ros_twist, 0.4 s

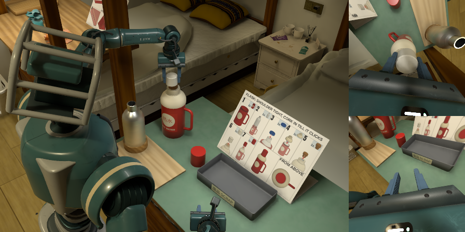R 355 -223 148, 58 64 -51, 75 -67 1, 38. L 598 263 333, 1 0 -100, -79 61 0, 49. Base. Camera -194 -727 1156, 49 60 -63, 77 -63 0

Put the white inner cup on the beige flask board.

right_twist: {linear: {x: 0.000, y: 0.000, z: 0.000}, angular: {x: 0.00, y: 0.00, z: 0.00}}
right_gripper: {position: 0.038}
left_twist: {linear: {x: -0.131, y: -0.121, z: -0.140}, angular: {x: -0.01, y: 0.00, z: -0.05}}
left_gripper: {position: 0.040}
cmd_vel: {linear: {x: 0.000, y: 0.000}, angular: {z: 0.000}}
